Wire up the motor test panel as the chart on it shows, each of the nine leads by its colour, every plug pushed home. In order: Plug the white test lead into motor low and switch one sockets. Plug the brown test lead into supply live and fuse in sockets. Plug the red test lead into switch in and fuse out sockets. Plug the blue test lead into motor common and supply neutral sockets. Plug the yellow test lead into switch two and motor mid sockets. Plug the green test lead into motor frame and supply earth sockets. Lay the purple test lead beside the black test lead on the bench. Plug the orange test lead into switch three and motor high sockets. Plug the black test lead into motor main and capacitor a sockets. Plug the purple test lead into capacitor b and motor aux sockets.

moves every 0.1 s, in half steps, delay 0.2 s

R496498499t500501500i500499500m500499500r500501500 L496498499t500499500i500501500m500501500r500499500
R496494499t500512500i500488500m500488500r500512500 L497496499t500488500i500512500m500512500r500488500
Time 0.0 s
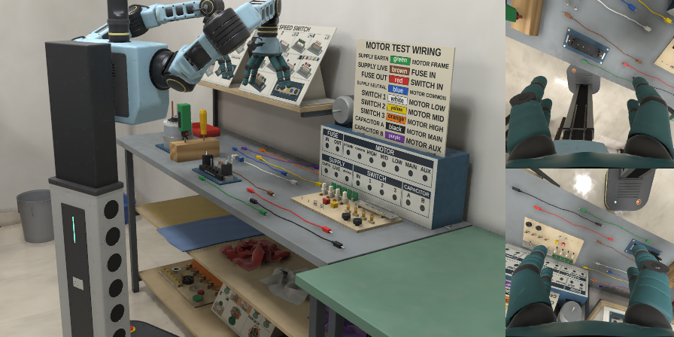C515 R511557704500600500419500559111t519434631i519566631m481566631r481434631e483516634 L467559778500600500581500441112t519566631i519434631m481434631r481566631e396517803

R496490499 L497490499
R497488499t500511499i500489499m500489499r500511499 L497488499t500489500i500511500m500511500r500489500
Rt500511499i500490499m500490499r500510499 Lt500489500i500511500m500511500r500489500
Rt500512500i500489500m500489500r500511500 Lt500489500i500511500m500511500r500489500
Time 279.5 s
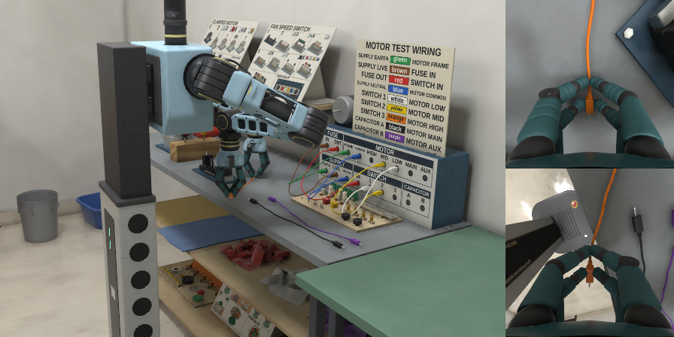C515 R483640698500600500599500514000t518497631i519507632m481511631r481489630e537578644 L505651786500600500404500528000t519507632i519492632m481486631r481514631e434570801

Lt500482490i500526485m500524488r500476488
Lt500474482i500538472m500536477r500465477
Lt500472481i500540469m500538474r500462474
Lm500537474r500463474
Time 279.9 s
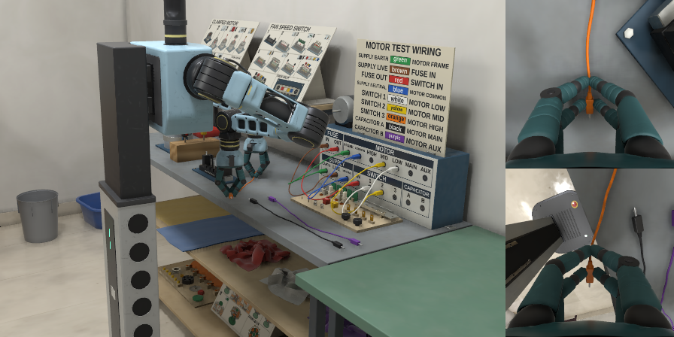C515 R483640698500600500599500514000t518497631i519507632m481511631r481489630e537578644 L505651786500600500404501528000t519505632i519493632m481489631r481512631e434570801

hold
L495500498
L495492498
L495480498
L497468497
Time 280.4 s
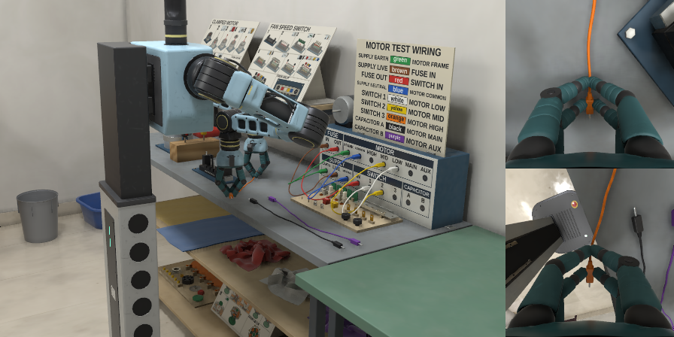C515 R484640698500600500599500514000t518497631i519507632m481511631r481489630e537578644 L505651786501600500404501528000t519504631i519494632m481489631r481511631e434570801

L498458494
L497456492
L497466492
hold
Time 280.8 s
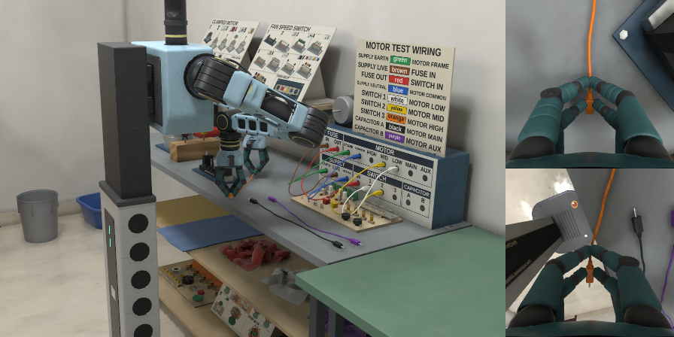C515 R483640698500600500599500514000t518497631i519507632m481511631r481489630e537578644 L504647785500600500404500528000t519504631i519494632m481489631r481511631e433568802

hold
hold
hold
hold
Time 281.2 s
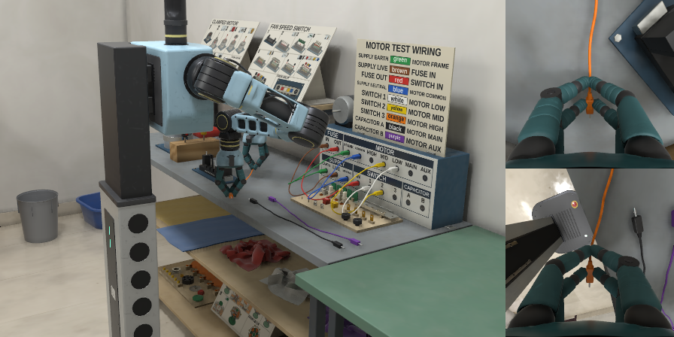C515 R483640698500600500599500514000t518497631i519507632m481511631r481489630e537578644 L504643785500600500404500528000t519504631i519494632m481489631r481511631e432567802

L499498498
R499498498 L499496498
R500484500 L499480496
R501466502 L499460492
R504444505500496500500 L500432487500502500500e498476507
R512428509500492500500 L501414478500504500500e501470508
R530424506499476498500 L509408467500510500500e513470506
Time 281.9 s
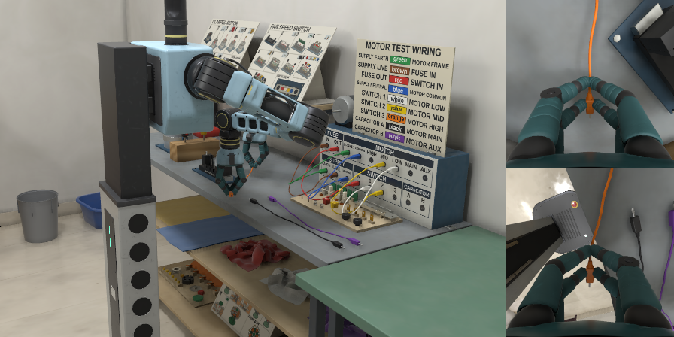C515 R484638699500600500599500514000t518497631i519507632m481511631r481489630e537577644 L504640785500600500404500528000t519504631i519494632m481489631r481511631e432566802

R550428503499460498500 L518416455500518500500
R578438497500440500500 L531430440501528502500
R598446494500424500500 L542442427499534503500
R610452492500414500500 L548450421501538502500
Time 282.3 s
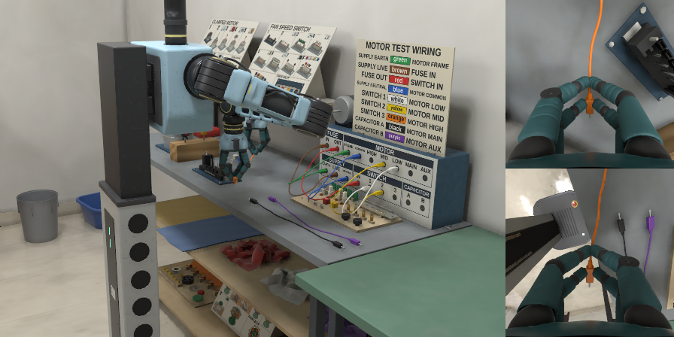C515 R488626700500600500597500525000t518497631i519507632m481511631r481489630e540571644 L505626780501600500406501533000t519504631i519494632m481490631r481511631e433561803

R614456493500410500500 L549454418500540500500
R614456493499408498500 L549456417500540500500
R612456493499408498500 L547456417498540501500
R614456491499408498500 L549456417500540500500
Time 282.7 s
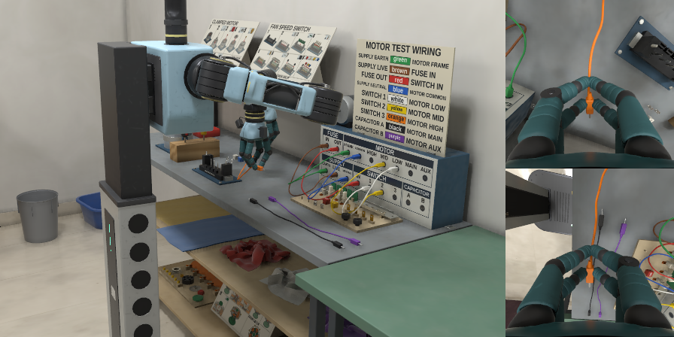C515 R505618699500600500576500565000t518497631i519507632m481511631r481489630e544561634 L513618769500600500414500551000t519504631i519494632m481490631r481511631e444561801

R614456491500408500500 L547456419500540500500
R614456491500408500500 L549456418500540500500
R614456493499408498500 L547456419499540498500e575480456
R612456493499408498500 L548456421499538498500
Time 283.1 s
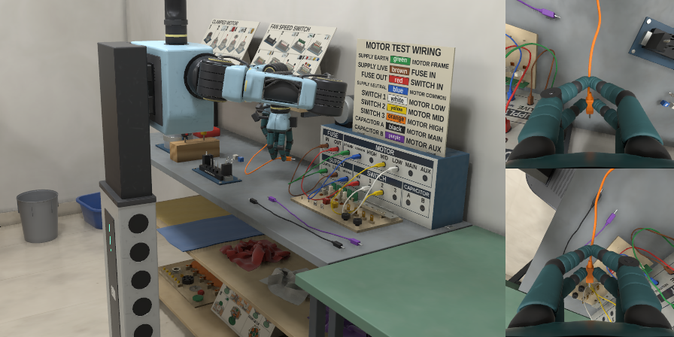C515 R524611698500600500534500594000t518497631i519507632m481511631r481489630e545554625 L521611755500600500428499570000t519504631i519494632m481490631r481511631e457561796

R606458494499412498500e500474489 L545458424499538498500
R593462494499424498500e501478496 L538464433500532500500
R575470494501438497500e501478496 L530470447500526500500
R545480496501460497500e501486502 L519480465499516498500
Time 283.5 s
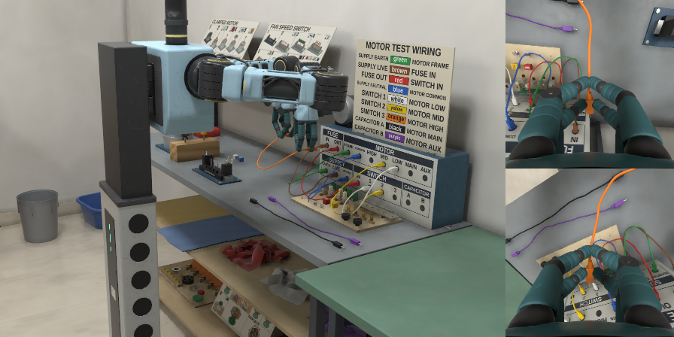C515 R542603697499600500483500599000t518497631i519507632m481511631r481489630e545550621 L529603742500600500445500584000t519504631i519494632m481490631r481511631e469558788

Re500496500
R504496501499492498500
hold
hold
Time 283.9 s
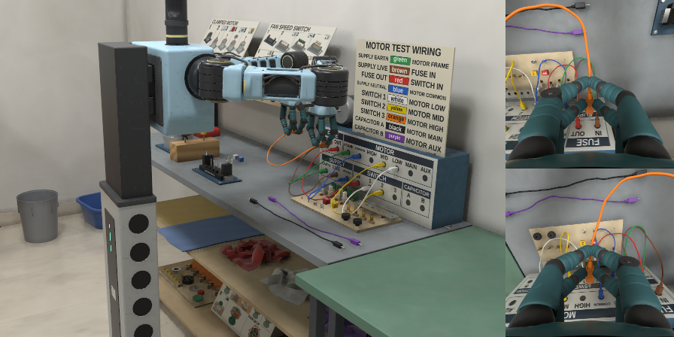C515 R553600696500600500456500590000t518497631i519507632m481511631r481489630e545547620 L534600735500600500456500590000t519504631i519494632m481490631r481511631e475556783

hold
L497500499
hold
R494498502 L496500499
hold
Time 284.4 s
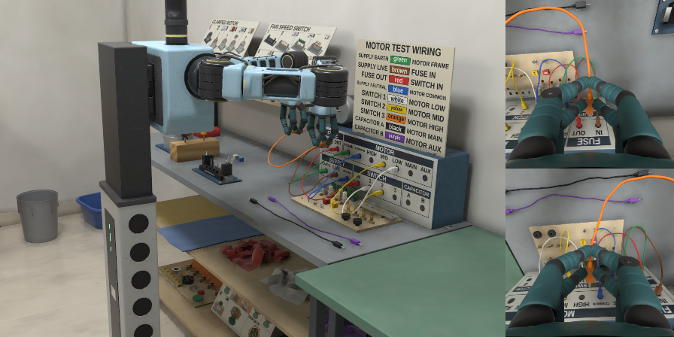C515 R553600697500600500455500589000t518497631i519507632m481511631r481489630e545547620 L534600735500600500456500590000t519504631i519494632m481490631r481511631e475556783

hold
L496498501
hold
hold
hold
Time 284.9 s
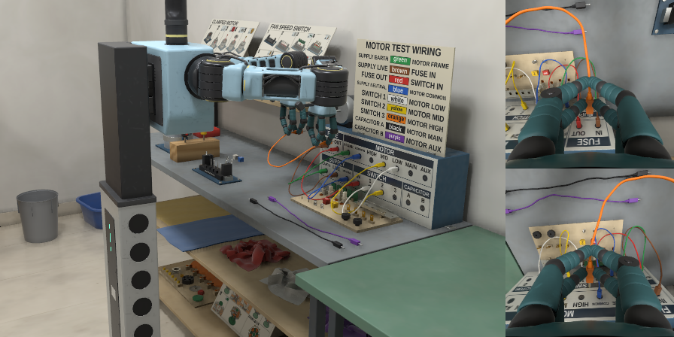C515 R552600697500600500455500590000t518497631i519507632m481511631r481489630e545547621 L534600735500600500456500590000t519504631i519494632m481490631r481511631e475556783

hold
B500497501
B501489503
B502475506
B503462508
L504500488 B504451510
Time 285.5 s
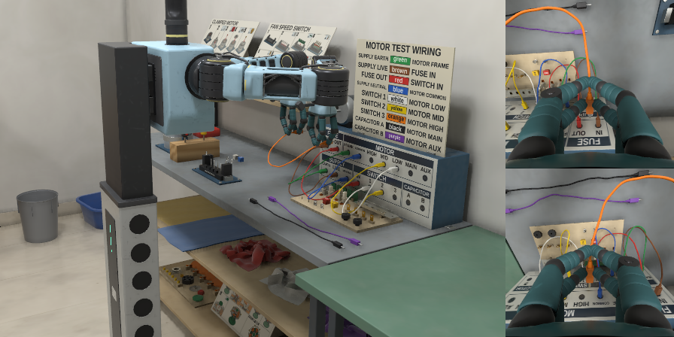C515 R553599696501600499455501589000t518497631i519507632m481511631r481489630e546547620 L534600734500600500455501589000t519504631i519494632m481490631r481511631e475556782

B505445512
B505442513
B505444512
B504450511
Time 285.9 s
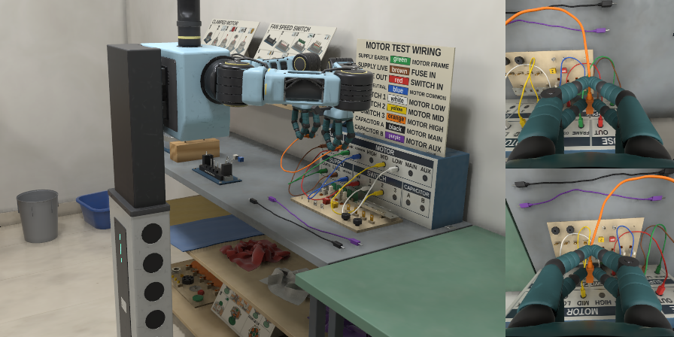C515 R564600681500600500452500588000t518497631i519507632m481511631r481489630e557547607 L544600718500600500453500588000t519504631i519494632m481490631r481511631e482556767

B503459509
B502471506
B501485503
hold
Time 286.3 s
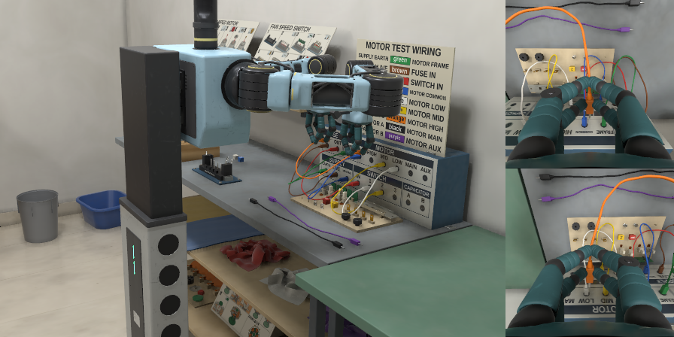C515 R574600668500600500450500586000t518497631i519507632m481511631r481489630e570547593 L553600705500600500450500587000t519504631i519494632m481490631r481511631e490556751

hold
hold
hold
hold
